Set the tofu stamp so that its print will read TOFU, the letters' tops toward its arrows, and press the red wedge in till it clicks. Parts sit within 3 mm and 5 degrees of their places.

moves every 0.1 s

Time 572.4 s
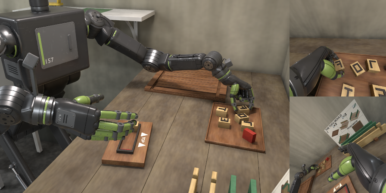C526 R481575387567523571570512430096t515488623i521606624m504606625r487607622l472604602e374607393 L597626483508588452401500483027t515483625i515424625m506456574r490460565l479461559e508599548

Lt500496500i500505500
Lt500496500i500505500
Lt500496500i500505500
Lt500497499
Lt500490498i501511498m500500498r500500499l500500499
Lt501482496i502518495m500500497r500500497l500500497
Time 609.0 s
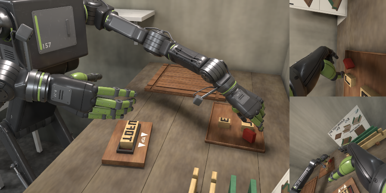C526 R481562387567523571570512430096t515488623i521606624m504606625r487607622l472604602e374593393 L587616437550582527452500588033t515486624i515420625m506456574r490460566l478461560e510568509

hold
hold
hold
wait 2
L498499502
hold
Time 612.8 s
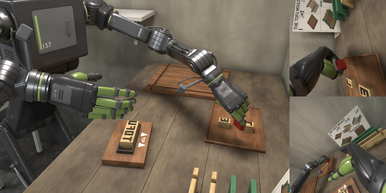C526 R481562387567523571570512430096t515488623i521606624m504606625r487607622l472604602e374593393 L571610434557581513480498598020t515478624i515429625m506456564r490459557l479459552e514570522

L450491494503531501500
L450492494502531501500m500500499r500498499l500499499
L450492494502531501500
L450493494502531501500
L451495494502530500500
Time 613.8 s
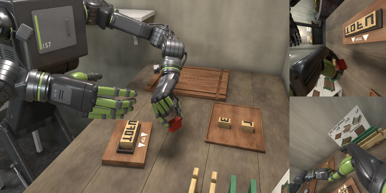C526 R481562387567523571570512430096t515488623i521606624m504606625r487607622l472604602e374593393 L518605425541581459581488558020t515478624i515429625m506455562r490457556l478458550e516568530

L452503493501531499500
L452504493501530499500
L456504493501529499500
L460505494500526499500
L466504495500522499500
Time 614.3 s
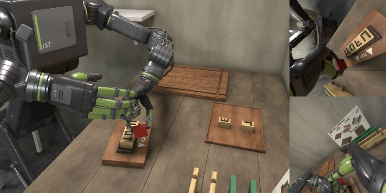C526 R481562387567523571570512430096t515488623i521606624m504606625r487607622l472604602e374593393 L492608420516581444599485507020t515478624i515429625m506455562r490457556l478458550e513571519

L473504496500518499500
L482505498500512499500
L489508500500506500500
L496505501500503500500
L499501501
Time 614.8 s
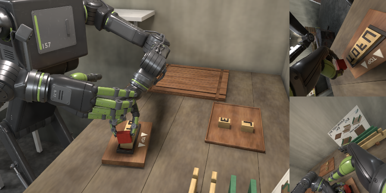C526 R481562387567523571570512430096t515488623i521606624m504606625r487607622l472604602e374593393 L483611418506581442598484487020t515478624i515429625m506455562r490457556l478458550e510573513

L500499501
hold
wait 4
L501499501
hold
hold
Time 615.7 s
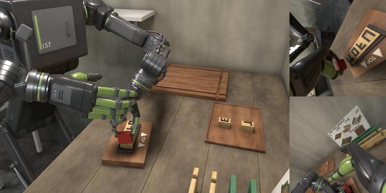C526 R481562387567523571570512430096t515488623i521606624m504606625r487607622l472604602e374593393 L483612418506581442598484487020t515478624i515429625m506455562r490457556l478458550e510573513

hold
L499506504498501500500
L499512506497501499500e501505509
L500511507497501499500
L500506506
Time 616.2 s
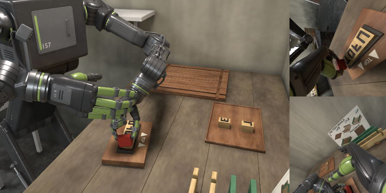C526 R481562387567523571570512430096t515488623i521606624m504606625r487607622l472604602e374593393 L483616420505579439597482486020t515478624i515429625m506455562r490457556l478458550e510574516

L500504505
L500503505
L500504504
L500506503
L498505503
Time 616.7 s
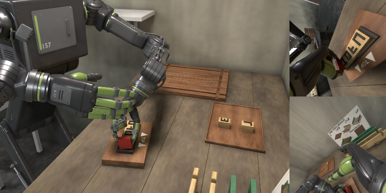C526 R481562387567523571570512430096t515488623i521606624m504606625r487607622l472604602e374593393 L483619421505579439597482486020t515478624i515429625m506455562r490457556l478458550e510576518

L497502502500500501500
L499500501501500504500
L501501500501500507500
L502502500501500508500
L502503500501500508500
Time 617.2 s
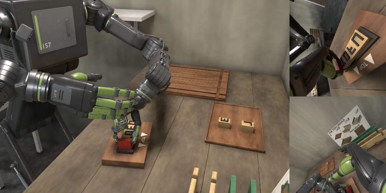C526 R481562387567523571570512430096t515488623i521606624m504606625r487607622l472604602e374593393 L484620421497580440599492486021t515478624i515429625m506455562r490457556l478458550e509578517

L502504500500500506500
L502504500500500504500
L501504500
L500504500500500501500
L500505500
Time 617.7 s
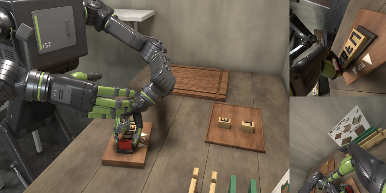C526 R481561387567523571570512430096t515488623i521606624m504606625r487607622l472604602e374593393 L484621421492580440599498485021t515478624i515429625m506455562r490457556l478458550e508580516

hold
L500501500
L500498500
L499497500
hold
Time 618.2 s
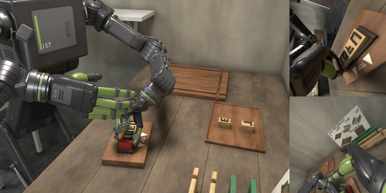C526 R481562387567523571570512430096t515488623i521606624m504606625r487607622l472604602e374593393 L484621420492580441599499485021t515478624i515429625m506455562r490457556l478458550e508580516

hold
Lt500485497i502515497
Lt500495499i501505499
Lt500501500i500499500
Lt500503500i500497500
Lt500504500i500495500
L500499501t500506500i500493500m500501505r500502504l500502504
Li500495500m500501506l501503504
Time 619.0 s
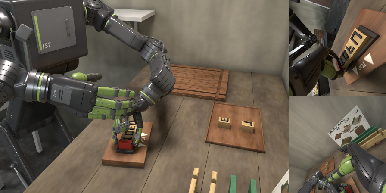C526 R481562387567523571570512430096t515488623i521606624m504606625r487607622l472604602e374593393 L484621420493580440599498485029t516483624i515423625m506456563r490457556l478458551e508580516

Lm500499507r500502507l500501504
L500498502t499500500m500500506r500500504l500500502
L500492501m500500505r500500504l500500502
L500484501m500501504
L497474503r500500502l500500502
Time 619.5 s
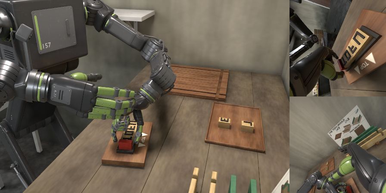C526 R481562387567523571570512430096t515488623i521606624m504606625r487607622l472604602e374593393 L484618420493580440599498485032t515485624i515421625m506456573r490459564l478460556e508578516

L493467505r500500502e508486502
L485462508l501500502e509484503
L478461510r500501501e508485503
L477465511
L480470510l500501501
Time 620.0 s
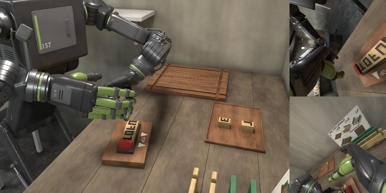C526 R481562387567523571570512430096t515488623i521606624m504606625r487607622l472604602e374593393 L475599424493580440599498485031t515485624i515421625m506457574r490460566l479460559e513571518

L486478507
L491485505
L495492503
hold
L499499502500500500500
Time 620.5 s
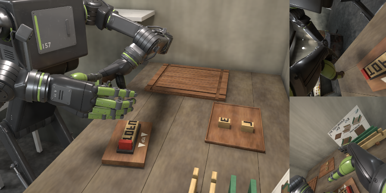C526 R481562387567523571570512430096t515488623i521606624m504606625r487607622l472604602e374593393 L471592426493580440599498485031t515485624i515421625m506457574r490460566l478461559e514569518

hold
hold
hold
hold
hold
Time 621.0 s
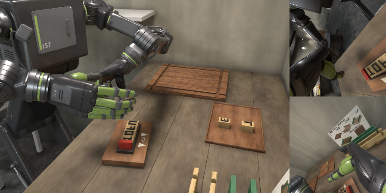C526 R481562387567523571570512430096t515488623i521606624m504606625r487607622l472604602e374593393 L471592426493580440599498485031t515485624i515421625m506457574r490460566l478461559e514568518

hold
hold
hold
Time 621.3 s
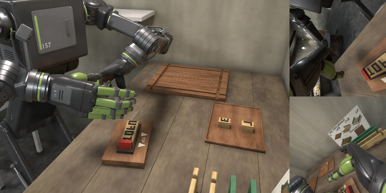C526 R481562387567523571570512430096t515488623i521606624m504606625r487607622l472604602e374593393 L471592426493580440599498485031t515485624i515421625m506457574r490460566l478461559e514569518

hold
hold
L500499501
done
